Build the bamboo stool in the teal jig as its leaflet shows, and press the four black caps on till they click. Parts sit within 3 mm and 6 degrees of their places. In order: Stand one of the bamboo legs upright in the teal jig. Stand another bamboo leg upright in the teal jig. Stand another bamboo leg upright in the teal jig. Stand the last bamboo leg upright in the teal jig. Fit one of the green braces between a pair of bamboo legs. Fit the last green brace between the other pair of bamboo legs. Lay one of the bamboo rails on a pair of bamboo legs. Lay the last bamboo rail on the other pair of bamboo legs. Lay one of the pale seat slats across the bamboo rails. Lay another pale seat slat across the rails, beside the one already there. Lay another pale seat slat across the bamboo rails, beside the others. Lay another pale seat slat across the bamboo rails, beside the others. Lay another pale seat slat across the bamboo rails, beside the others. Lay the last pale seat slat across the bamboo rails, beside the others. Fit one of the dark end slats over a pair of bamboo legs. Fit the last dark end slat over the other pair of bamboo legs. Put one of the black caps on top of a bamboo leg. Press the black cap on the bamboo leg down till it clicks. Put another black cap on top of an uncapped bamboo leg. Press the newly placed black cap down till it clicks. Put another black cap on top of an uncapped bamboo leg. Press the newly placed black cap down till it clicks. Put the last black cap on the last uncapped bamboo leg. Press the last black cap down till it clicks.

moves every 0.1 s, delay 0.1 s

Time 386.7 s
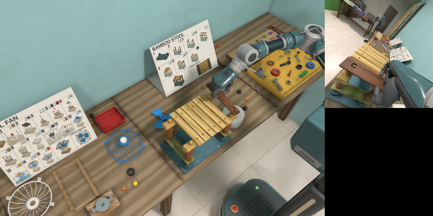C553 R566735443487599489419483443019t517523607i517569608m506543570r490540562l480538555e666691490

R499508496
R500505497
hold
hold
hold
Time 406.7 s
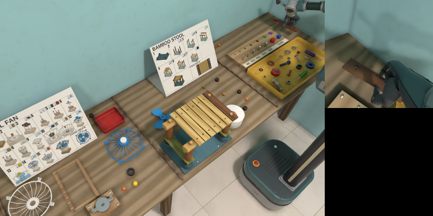C553 R718777640494600495575508566019t517523607i518569608m506545563r490543556l479539552e755700567

R489457486499491499500
R486461481499488499500
R482464477499484499500
R479467474498482499500
R478468472498482499500
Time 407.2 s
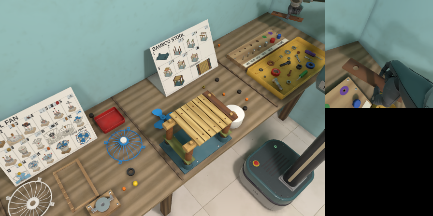C553 R711755631497600493558508581019t517523607i518569608m506545563r490543556l479539552e763691565

R478469472498482499500e508488496
R479469472499482499500e507487496
R478470472499481499500
R477474471498481499500
R476479469498482499500
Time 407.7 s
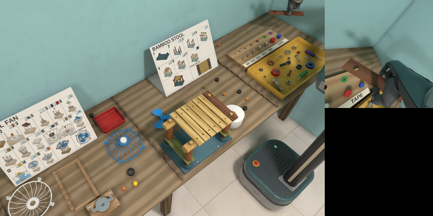C553 R699739617502600490527509596019t517523607i518569608m506545563r490543556l479539552e767685563

R474485466498482499500
R472490465498481499500
R472493464498481499500e493494502
R471494463499482499500e490494503
R471494462499482499500e490494503
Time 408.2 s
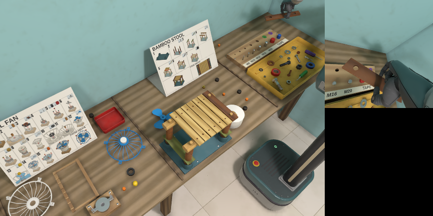C553 R683733597509599489490511599019t517523607i518569608m506545563r490543556l479539552e764681564

R471495462498482499500
R472495463498482499500
R472495463498481499500
R471495463498481500500
R472494464498482500500e481492503
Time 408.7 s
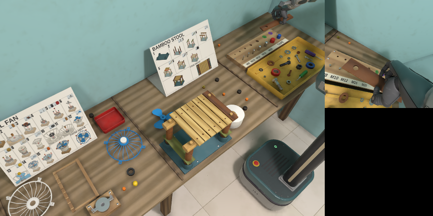C553 R669730580514599490461515591019t517523607i518569608m506545563r490543556l479539552e757679565

R476495467499485499500
R479496472499487499500
R485498480499490500500
R491498488499494500500
R496498493
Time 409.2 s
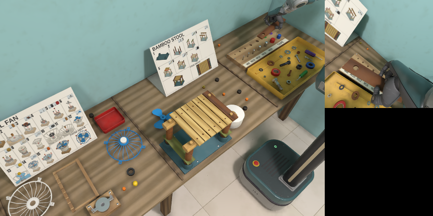C553 R658729566517598492440517578019t517523607i518569608m506545563r490543556l479539552e747676567

R499499496500499500500
hold
hold
hold
B499504500
B498512500
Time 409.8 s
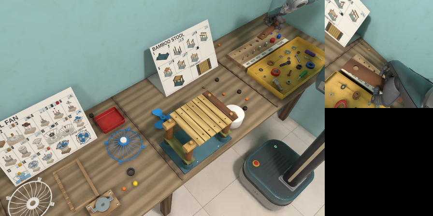C553 R658728565517598492439517577019t517523607i518569608m506545563r490543556l479539552e746676567

B496522500
B495531500
B493539500
B492545500
B491551500
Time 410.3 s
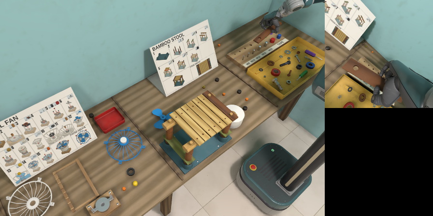C553 R649728556517598492439517577019t517523607i518569608m506545563r490543556l479539552e737676558

B490557500
B489562500
B489565500
B488568500
B488569500
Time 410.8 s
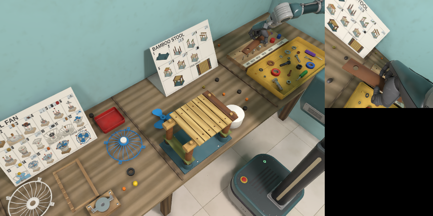C553 R628728532517598492439517577019t517523607i518569608m506545563r490543556l479539552e716676534

B488570500
R500499499 B488568499
B488566499
B489563500
B490559500
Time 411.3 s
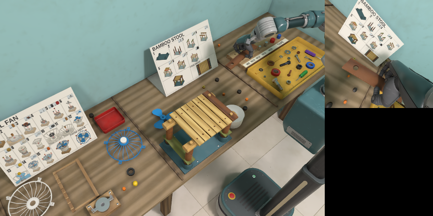C553 R603728505517598492439517577019t517523607i518569608m506545563r490543556l479539552e691676506

B491554500
B492547500
B493540500
B494533500
B495525500
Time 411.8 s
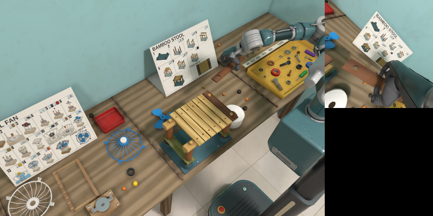C553 R583728483517598492439517577019t517523607i518569608m506545563r490543556l479539552e670676483

B497516500
B499507500
hold
hold
hold
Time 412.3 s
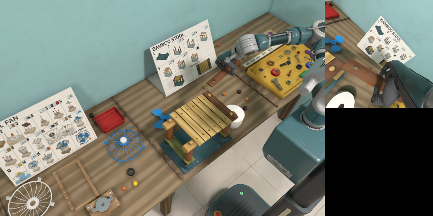C553 R579728478517598492439517577019t517523607i518569608m506545563r490543556l479539552e667676480

hold
hold
hold
hold
R497500495500498500500
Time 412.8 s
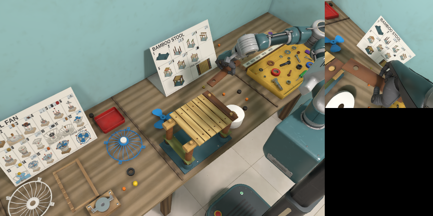C553 R579728478517598492439517577019t517523607i518569608m506545563r490543556l479539552e667676480

R494500491500496500500
R489500484500492499500
R484500479499489499500
R479501473499485499500
R477501470499483499500
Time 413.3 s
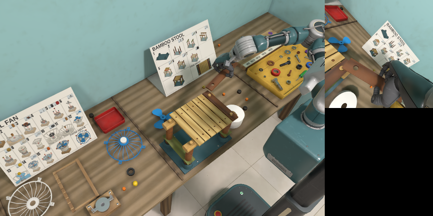C553 R574729473519598493431518570019t517523607i518569608m506545563r490543556l479539552e662676480

R476501467498482499500e476498500
R475501467498482500500e475498499
R475501468499482500500e472499498
R476502468499482499500
R475501467499482499500
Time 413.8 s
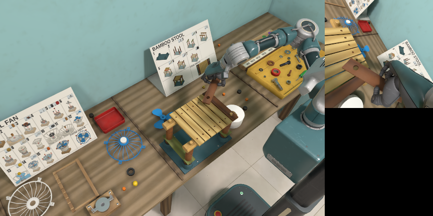C553 R561730457522598498412521543019t517523607i518569608m506545563r490543556l479539552e648675480

R475501467498482499500
R476502467498482499500
R476502468498482500500
R475501467499482500500e469502491
R475501467499482499500e468501489
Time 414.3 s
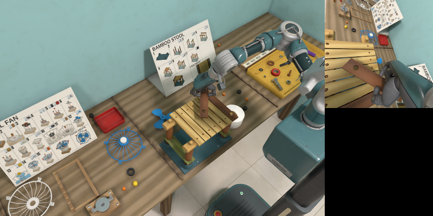C553 R548731440524597503403523511019t517523607i518569608m506545563r490543556l479539552e631677478

R476501467499482499500e468504488
R476502468498482499500e470507488
R476501468498482500500
R476502467498482500500
R476502467499482499500
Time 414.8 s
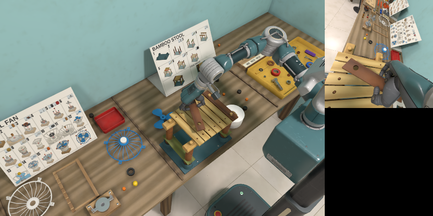C553 R534731424524597509406525477019t517523607i518569608m506545563r490543556l479539552e614679471

R476502468499482499500
R478504470499483500500
R480506473499485500500
R485509479499489500500e481507484
R490510485499492500500
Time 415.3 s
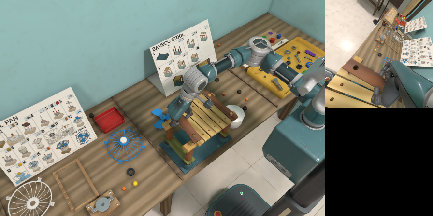C553 R522733408522597514419526448019t517523607i518569608m506545563r490543556l479539552e598684460

R495509492
R499508497
R501505499500500500500
hold
hold
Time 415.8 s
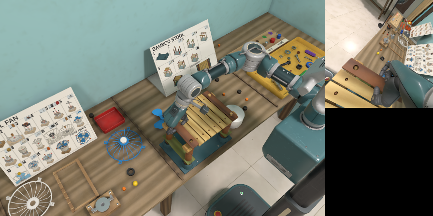C553 R519738404521597515423526442019t517523607i518569608m506545563r490543556l479539552e594686457

hold
hold
hold
R501500500
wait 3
R500501499499500498500
R500503498498500495500
